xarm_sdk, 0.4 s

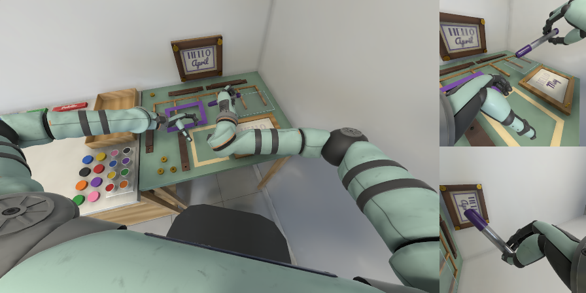R 534 54 210, 85 -26 -47, 53 42 74, 12, tips 12 26 104, 18 51 105, 3 51 105. L 449 185 98, -16 -75 -65, -99 12 10, 67, tips 13 11 103, 19 -67 88, 4 -71 94. Base. Head 10 53. Camera 120 15 571, 50 11 -86, 18 -98 -2
right.set_servo_cartesian([533.8, 53.8, 209.9, 122.4, 29.4, 90.2])
right.set_gripper_position(129)
right.move_thumb(12.3, 25.7, 104.1)
right.move_index(17.7, 50.6, 105.0)
right.move_middle(3.4, 50.6, 105.4)
left.set_servo_cartesian([449.3, 185.0, 98.0, 170.8, -49.1, -89.7])
left.set_gripper_position(710)
left.move_thumb(12.7, 10.7, 103.2)
left.move_index(19.3, -67.4, 88.1)
left.move_middle(4.4, -71.1, 93.6)
base.move(0.0, 0.0, 0.0)
head.move(10.3, 53.4)

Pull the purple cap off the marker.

right.set_servo_cartesian([528.9, 80.5, 215.0, 118.9, 38.8, 101.9])
right.set_gripper_position(0)
right.move_thumb(13.5, 38.7, 100.2)
right.move_index(17.4, 44.5, 103.0)
right.move_middle(3.7, 43.6, 102.4)
left.set_servo_cartesian([453.4, 168.0, 92.6, 164.5, -56.7, -81.4])
left.move_thumb(12.6, 10.5, 103.5)
left.move_index(19.3, -67.3, 88.0)
left.move_middle(4.4, -71.0, 93.5)
base.move(0.0, 0.1, 0.0)
